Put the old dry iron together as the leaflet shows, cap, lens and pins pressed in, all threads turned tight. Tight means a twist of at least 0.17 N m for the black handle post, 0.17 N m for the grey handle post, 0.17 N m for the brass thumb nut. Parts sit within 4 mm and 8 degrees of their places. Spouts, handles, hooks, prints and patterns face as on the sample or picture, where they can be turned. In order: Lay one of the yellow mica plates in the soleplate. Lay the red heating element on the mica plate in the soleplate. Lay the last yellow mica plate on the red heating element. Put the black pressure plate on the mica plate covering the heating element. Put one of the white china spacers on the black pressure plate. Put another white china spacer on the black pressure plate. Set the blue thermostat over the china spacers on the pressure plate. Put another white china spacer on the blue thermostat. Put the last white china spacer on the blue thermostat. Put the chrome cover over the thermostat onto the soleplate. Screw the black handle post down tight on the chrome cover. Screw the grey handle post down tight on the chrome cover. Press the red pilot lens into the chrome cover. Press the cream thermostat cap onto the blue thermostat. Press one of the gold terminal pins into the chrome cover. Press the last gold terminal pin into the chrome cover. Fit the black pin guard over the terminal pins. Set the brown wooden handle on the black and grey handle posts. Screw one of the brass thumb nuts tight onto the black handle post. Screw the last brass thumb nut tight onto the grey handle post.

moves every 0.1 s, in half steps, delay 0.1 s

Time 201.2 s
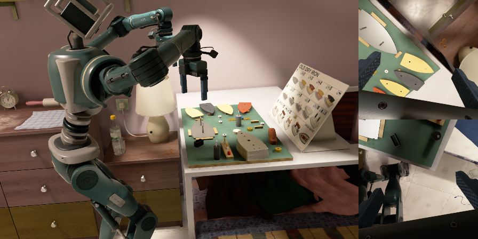C522 R508589514500600500556500417110e478545447 L481577603499600500443499582110e422534647

hold
B500500498
B501499492
B502497483
B503496474
B504495465
B505494458
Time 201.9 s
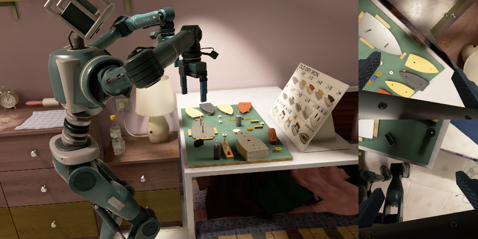C522 R508589509500600500553500415110e474545442 L485577598499600500447499585110e428534645

B506493451
B506491444
B507490438
B508490433
B508489428
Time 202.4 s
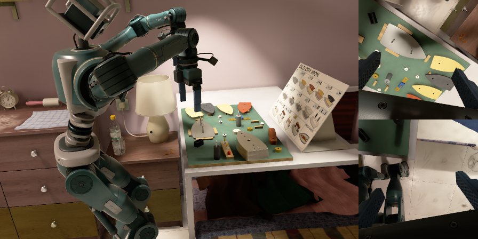C522 R502589482500600500533500406110e452545423 L499577574499600500466499594110e457534631

B508488424
B508488421
B509488419
B509488417
B509487417
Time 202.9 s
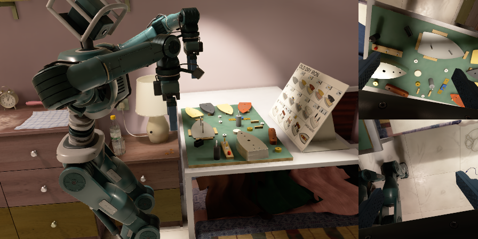C522 R488589453500600500507500400110e427545410 L509577543499600501492499600110e481534611

B509487418
B509488420
B508489422
B508489425
B508489430
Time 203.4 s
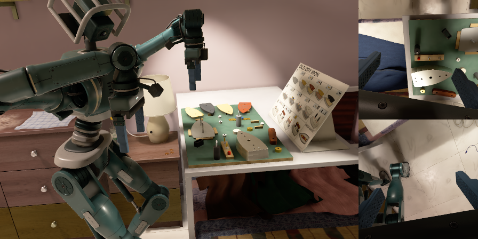C522 R463589425500600500477500403110e392545402 L510577504500600501523499597110e503534578

B508490435
B507491440
B506492447
B505493454
B504494461
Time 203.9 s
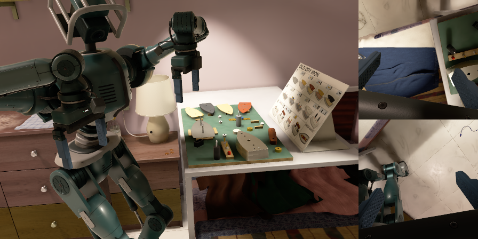C522 R436589408500600500453500412110e360545405 L501577473500600501546499589110e514534544

B503495469
B503497478
B502498486
hold
hold
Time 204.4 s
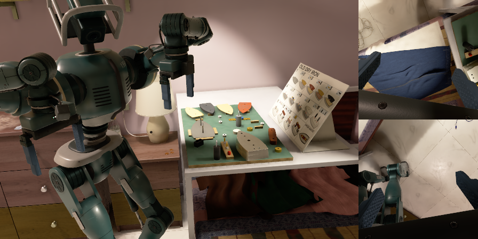C522 R425589404500600500445500416110e351545407 L497577463500600501554499584110e516534534

hold
hold
hold
hold
L502508510500496500480
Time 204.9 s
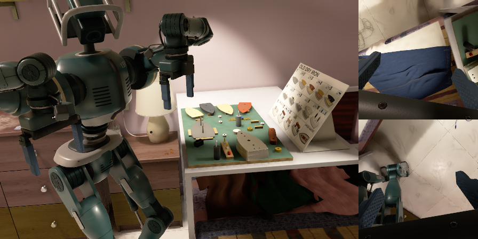C522 R425589404500600500445500417110e351545407 L496577463500600501554499584110e516534534

L507518522500490500500
L516532542500482500500
L521544560500474500500
L527554577500466500500
L529558587500462500500
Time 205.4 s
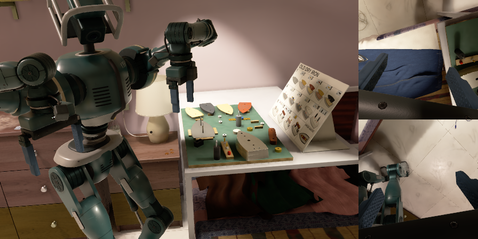C522 R425589404500600500445500417110e351545407 L500585473500600501540499592090e520536543

L529558589500462500500e526522592
L531556591500462500500e518522596
L531554591501462501500e512526596
L531554594501462501500e505530597
L532552595500462500500e498532602
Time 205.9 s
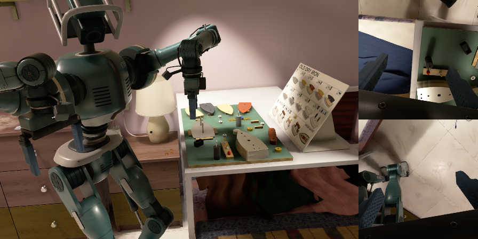C522 R425589404500600500445500417110e351545407 L508600498500600500505500600090e527543568

L532548595500462500500e490534602
L532544595500462500500
L532544598503462500500
L534542599503462500500
L534538599500462500500
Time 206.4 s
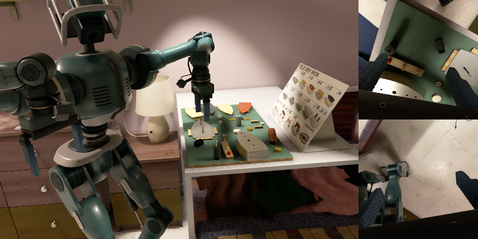C522 R425589404500600500445500417110e351545407 L516613524499600501470499595090e523553596

L535534601500462500500
L534532602501462499500
L534532602501462499500
L535530603500462500500
L535526603501462501500
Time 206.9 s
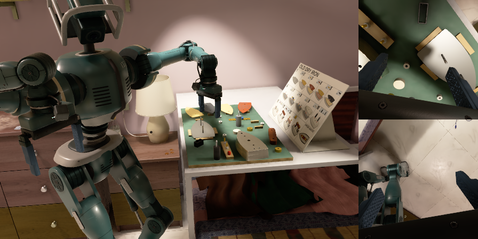C522 R425589404500600500445500417110e351545407 L525622552500600500438500579090e506566622

L535522603503462500500
L535520603501462499500e427536541
L535518606500462500500
L535516606500462500500
L535514606501460499500
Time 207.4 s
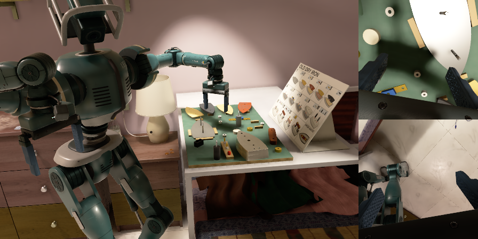C522 R425588404500600500445500417110e351545407 L534628580499600500414499552090e486575635

L535512603501462499500e461514513
L537508605501462499500e466516510
L535506606500462500500e479510505
L535506606501462501500e486506503
L535506606503462500500e493502502
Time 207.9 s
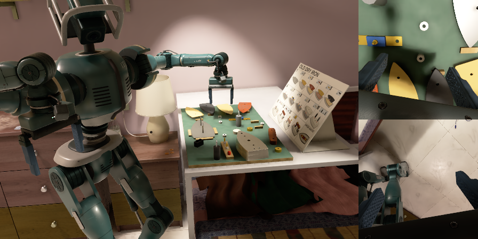C522 R425588404500600500445500417110e351545407 L543631609499600500402499518090e475579639

L535504603501462499500e503496500
L532502595500466500500e507496498
L530502582501470499500e515500495
L522506559501478499500
L513508533501486499500
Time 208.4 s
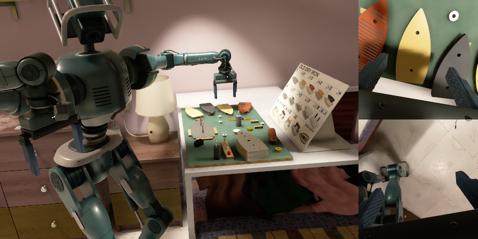C522 R425588404500600500445500417110e351545407 L551632635499600500401499486090e477579639

L506506514
hold
hold
hold
hold
L499508499500500500487
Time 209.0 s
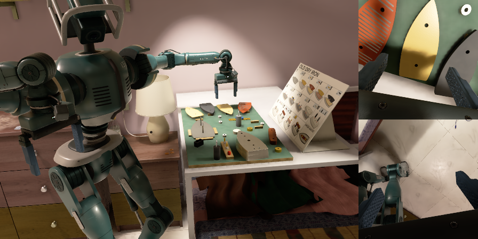C522 R425589404500600500445500417110e351545407 L552633637499600501402499482090e478578638

L497518500
L497536500
L497550500501500501500
L499556499
L500552500
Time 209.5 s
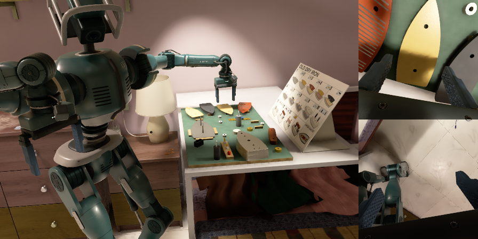C522 R425589404500600500445500417110e351545407 L552640638499600501402499482077e478578638

L500538500e504504498
L500522500e501508499
L500510500
hold
hold
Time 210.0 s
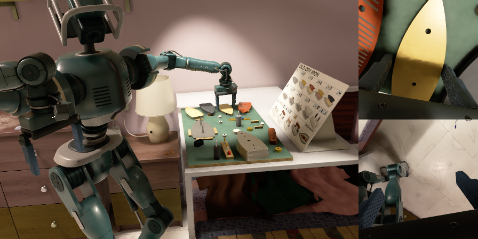C522 R425588404500600500445500417110e351545407 L552649638499600501402499482077e479579638

hold
L500500500500500500491
hold
hold
hold
L500492500500498500500
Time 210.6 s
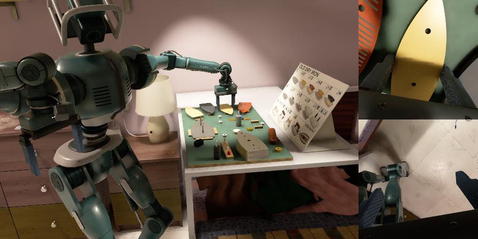C522 R425589404500600500445500417110e351545407 L551649638499600501402499482071e479579638

L500480500
L495464490500490500500
L486444476500478500500
L474440454500468500500
L462452432500464500500e469514507
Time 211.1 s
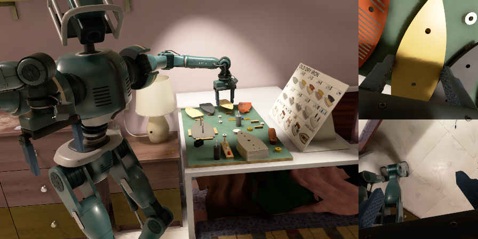C522 R425588404500600500445500417110e351545407 L550639634499600501404499471071e476578639

L454468417500462500500
L451482411499462501500
L450494410499462501500e480508504
L450500407499462501500e487510502
L450500407499460501500e493506502
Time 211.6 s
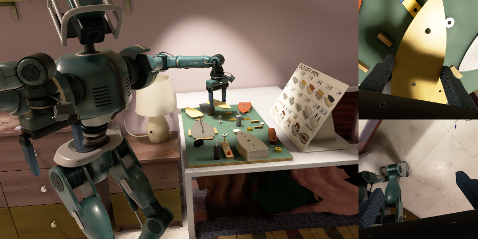C522 R425589404500600500445500417110e351545407 L537633611499600502420500440071e469581640

L450500407499460501500e503502500
L450502407500462500500e513498498
L450502407500462500500e521494498
L450500413499462501500e527496495
L456500418497464500500
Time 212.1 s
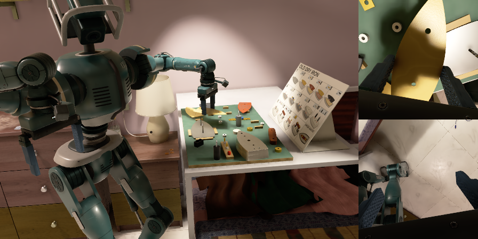C522 R425589404500600500445500417110e351545407 L524634587499600502447501415071e471581640

L463502434497472500500
L474504454499480501500
L488504475499466501500
L495502490500430500500e508502497
L499500499500404500500e500506500
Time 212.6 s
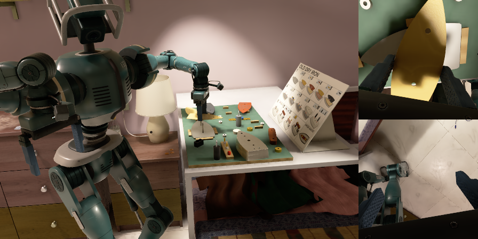C522 R425589404500600500445500417110e351545407 L517634574499600501477501403071e479578638

L501500501500396500500
L501500501500394500500e497508500
L501500499500394500500
L500500500500394500500
L499500501500394500500e497506500
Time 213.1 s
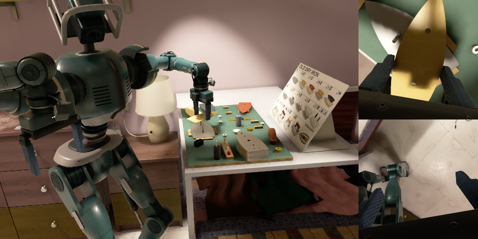C522 R425588404500600500445500417110e351545407 L517634573499600501567501426071e479580638

L500500500500394500500
L500500500500396500500
L500502497500418500500e501506499
L497504494500456500500
L495506493500486500500
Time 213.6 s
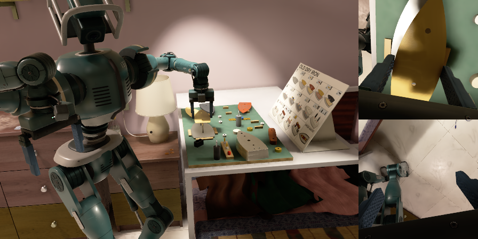C522 R425589404500600500445500417110e351545407 L517634573499600501600501502071e479581637

L497504494500498500500
hold
L501500501500500500500
hold
L500504500
L499510499
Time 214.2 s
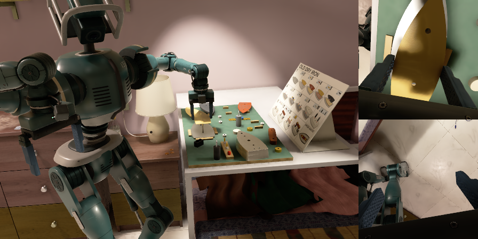C522 R425589404500600500445500417110e351545407 L516635573499600501600501505071e480581637

L500514500
L500516500
L500520500
L500526500
L500534500
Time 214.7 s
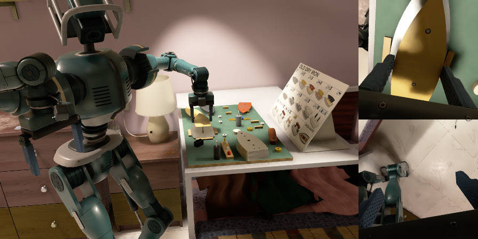C522 R425589404500600500445500417110e351545407 L516639572499600501600501505071e480580637

L500542500e508488500
L500538500e513480498
L500528500e511480500
L500516500
hold
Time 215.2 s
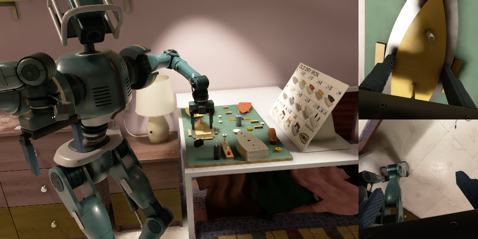C522 R425588404500600500445500417110e351545407 L516648573499600501600501505071e483576637

hold
hold
L500500500500500500508
hold
hold
hold
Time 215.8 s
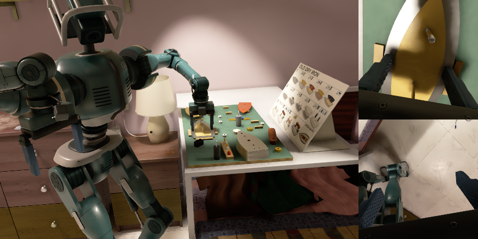C522 R425589404500600500445500417110e351545407 L516649573499600501600501505079e483576637

L500496500
L500484500
L504466504
L510446512500504500500
L527440530500508500500
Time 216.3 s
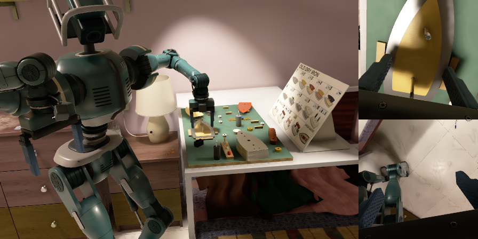C522 R425589404500600500445500417110e351545407 L517644573499600501600501505079e482576637

L546448551500508500500e475512507
L561464567500508500511e480512504
L568478574500510500500e490506502
L571490576500510500500e497506500
L572496578501510499500
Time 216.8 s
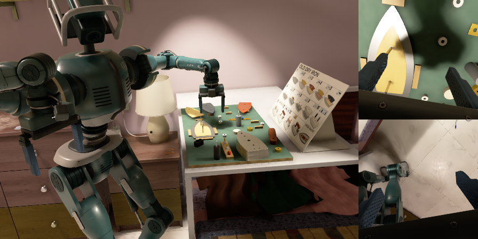C522 R425589404500600500445500417110e351545407 L531633589499600500600501496090e476579639

L571500576501510499500
L571502576501508499500
L572500575501508499500e527490492
L574500576501510499500e536492487
L574502576503510500500e542486484
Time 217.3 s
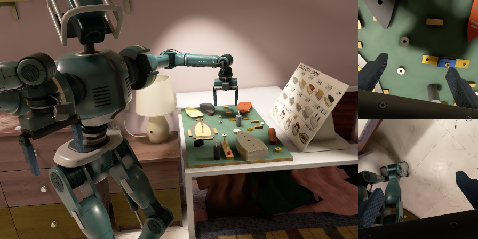C522 R425589404500600500445500417110e351545407 L550633610499600500599501488090e480577638

L574502576503510500500e549480480
L572502575501510499500e553480475
L572500575501510499500
L569504572501508499500
L561510564501508499500
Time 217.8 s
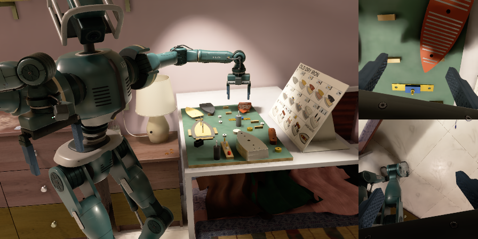C522 R425588404500600500445500417110e351545407 L569633630498600500598502479090e493572632

L546514548501506499500
L529516527503504500500
L516516512
hold
hold
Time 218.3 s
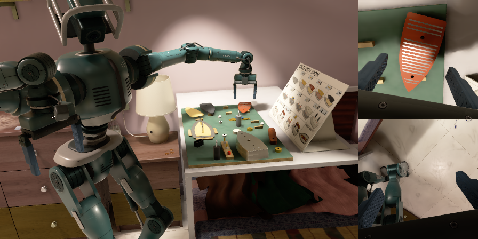C522 R425589404500600500445500417110e351545407 L578637639498600501597502475090e507568622

hold
L500506500
L500514500
L497528500
L499538499
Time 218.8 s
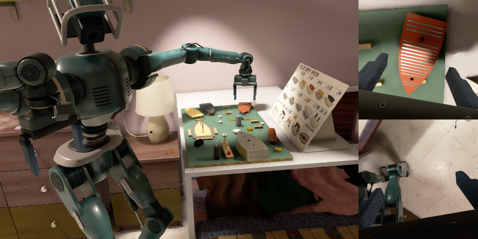C522 R425589404500600500445500417110e351545407 L577639639498600501597502475090e507568622

L500542500
L500538500
L500528500
L500518500
hold
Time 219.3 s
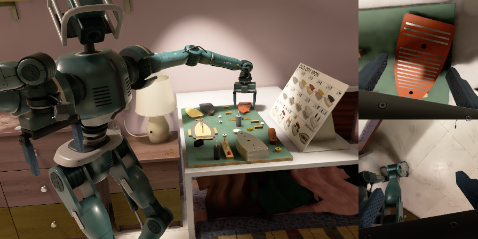C522 R425589404500600500445500417110e351545407 L577648639498600501597502475090e509570619

L500502500
hold
hold
L500500500500502500477
hold
hold
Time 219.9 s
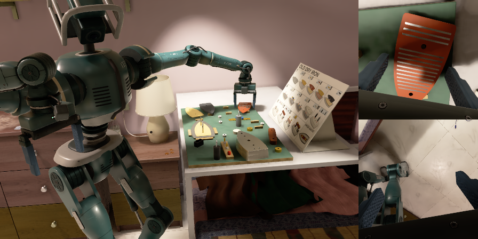C522 R425589404500600500445500417110e351545407 L577649639498600501597502474083e509571619

hold
hold
hold
L500494500
L500482500
L494464495500508500500
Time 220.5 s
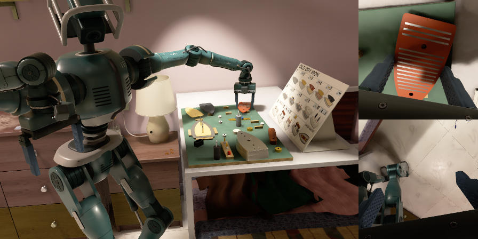C522 R425589404500600500445500417110e351545407 L577648639498600501597502474071e509571619

L484444482499522499500
L466440466499530499500
L450450448500534500500
L439466436500536500500
L433480428500536500500
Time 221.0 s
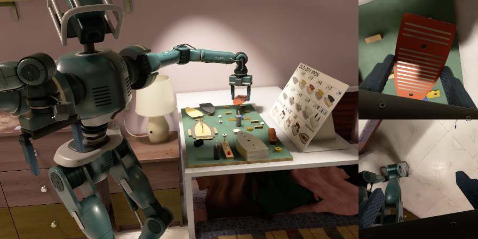C522 R425589404500600500445500417110e351545407 L567634628500600501586501449071e493572632

L430492425499538501500
L430498425500538503500
L430502425500538503500e461516516
L430502425499538501500
L429502424497536503500
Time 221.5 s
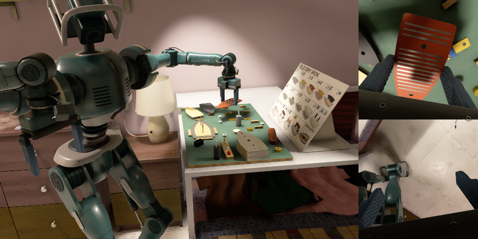C522 R425589404500600500445500417110e351545407 L551633610500600502566501425071e482575637

L428502425499536504500
L430504425500538503500e485504505
L430504425499538501500e490506502
L430502425499538501500e492504503
L429502426499538501500
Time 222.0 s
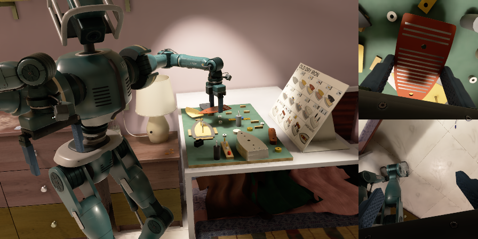C522 R425589404500600500445500417110e351545407 L533633590500600501537501407071e477577639

L432502429499536501500
L438504435500532503500
L451506447500526503500
L469508466499518501500
L484508482499532501500e507504498
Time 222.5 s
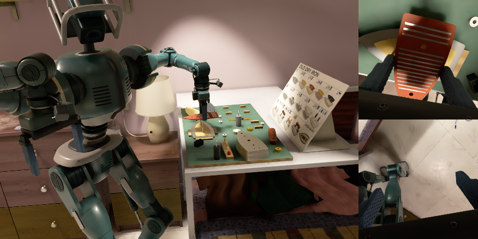C522 R425589404500600500445500417110e351545407 L517634574499600501508501400071e480575638

L494504495499568501500e501506499
L499502499499596501500e501500499
L500500500500604500500
L500500500500606500500
L500500500500606500500e501502499
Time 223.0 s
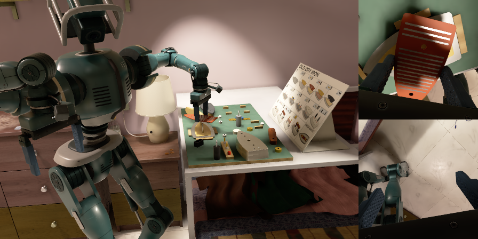C522 R425589404500600500445500417110e351545407 L516635572499600501440500420071e481574638

L501500501500604500500
L501498501500604500500
L500500500500582500500
L500500500500542500500
L500500500
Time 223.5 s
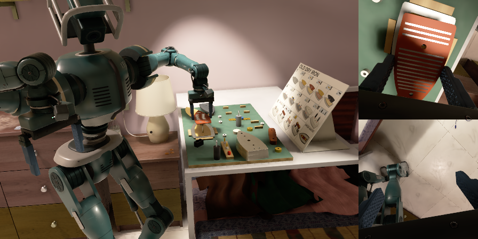C522 R425589404500600500445500417110e351545407 L516635572499600501400499493071e481573638

hold
hold
L500508500
L501514501499500499500
L501516501
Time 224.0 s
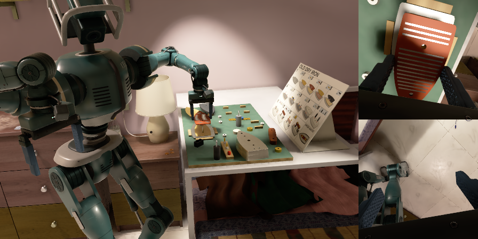C522 R425589404500600500445500417110e351545407 L516636572499600501400499495071e481573638

L500516500
L500522500
L500530500
L500540500e507506495
L499544501e508502497
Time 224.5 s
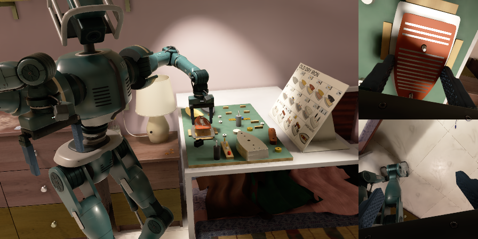C522 R425589404500600500445500417110e351545407 L516642573499600501400499495071e482573637

L500534500e510498495
L500522500
L501510499
hold
hold
hold
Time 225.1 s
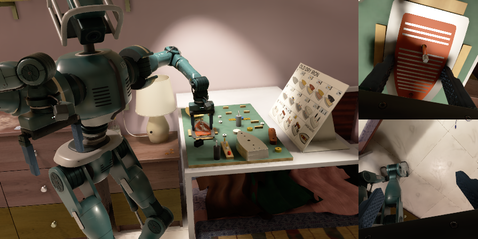C522 R425589404500600500445500417110e351545407 L516649573499600501400499495071e484573636

L500504500500500500510
L500504500500500500508
hold
hold
L499496501
L499486501
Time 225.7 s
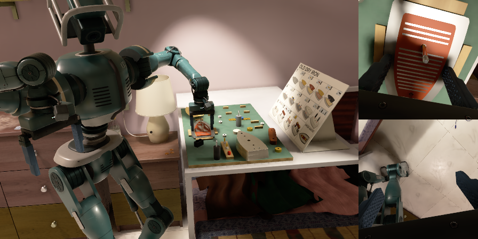C522 R425589404500600500445500417110e351545407 L516649573499600501400499495079e484573636

L499466507500498500500
L499446516500494500500
L493444537500490500500
L489454568500488500500e410516523
L487470591500486500511e390522521
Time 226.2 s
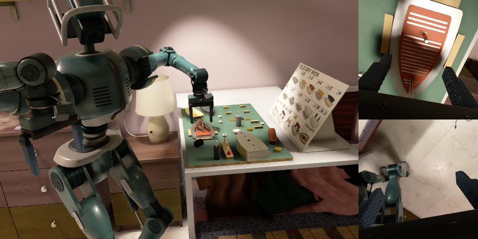C522 R425589404500600500445500417110e351545407 L515639577499600500400499491079e476574639

L486486598501484501500e394516514
L486496601501484501500e403508505
L484498603501486501500e411504499
L484500603501486499500e422500493
L486502601501484499500e432498491
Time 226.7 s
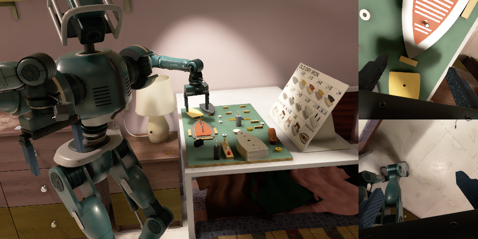C522 R425589404500600500445500417110e351545407 L511635603499600500403499477090e449577642

L488502595500484500500e446500491
L488502584501488501500e460496493
L490504564501490501500e474496495
L493508540e487504496
L498508520501496499500e494504497
